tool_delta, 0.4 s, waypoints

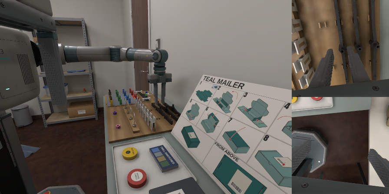R -166 76 186, 0 100 0, 6 0 -100, 128. L 74 266 774, 0 100 0, 95 0 30, 30. Base. Camera 352, -1 29 96, 100 3 0

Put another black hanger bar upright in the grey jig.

R500500500 L496504546499500500500 B500500500
